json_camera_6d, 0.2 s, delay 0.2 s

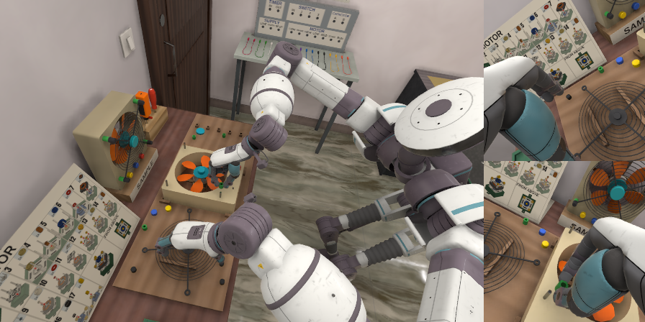R -68 74 883, -13 75 65, -98 -21 4, 0, tips 22 44 153, 24 74 154, 9 55 79. L -127 240 682, -11 66 74, 98 21 -3, 119, tips 22 14 152, 30 -130 154, 6 -130 154. Base. Camera 1697, 11 -66 -74
{"right": {"position": [-0.068, 0.074, 0.883], "rotation": [-0.168, 0.633, -0.756, -0.977, -0.209, 0.042], "gripper": 0.000, "thumb": [0.022, 0.044, 0.153], "index": [0.024, 0.074, 0.154], "middle": [0.009, 0.055, 0.079]}, "left": {"position": [-0.127, 0.240, 0.682], "rotation": [0.175, -0.722, 0.670, 0.978, 0.206, -0.033], "gripper": 0.119, "thumb": [0.022, 0.014, 0.152], "index": [0.030, -0.130, 0.154], "middle": [0.006, -0.130, 0.154]}, "base": [0.000, 0.000, 0.000]}

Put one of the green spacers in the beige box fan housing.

{"right": {"position": [-0.068, 0.082, 0.887], "rotation": [-0.167, 0.628, -0.760, -0.977, -0.210, 0.041], "gripper": 0.001, "thumb": [0.023, 0.054, 0.150], "index": [0.026, 0.064, 0.151], "middle": [0.009, 0.055, 0.079]}, "left": {"position": [-0.127, 0.239, 0.683], "rotation": [0.175, -0.721, 0.670, 0.978, 0.207, -0.033], "gripper": 0.119, "thumb": [0.022, 0.014, 0.152], "index": [0.030, -0.130, 0.154], "middle": [0.006, -0.130, 0.154]}, "base": [0.000, 0.000, 0.000]}
